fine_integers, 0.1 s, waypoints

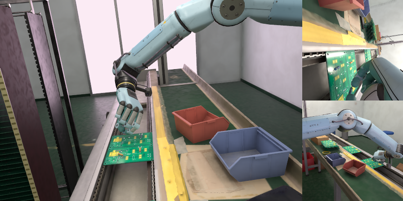R 766 453 21, 1 61 -79, -98 16 11, 7, tips 17 31 106, 18 61 108, 7 45 65, -10 43 58, -21 41 53. Camera 272 809 302, 68 -67 -30, -72 -69 -10
76627,45347,2142,-16620,20403,6848,699,1723,3054,10630,1830,6051,10755,663,4456,6499,-975,4250,5785,-2135,4079,5263

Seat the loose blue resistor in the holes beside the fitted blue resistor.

75733,45250,2108,-16305,23136,5200,420,1786,3155,10526,1891,5717,10589,666,4432,6410,-981,4257,5772,-2097,4157,5204
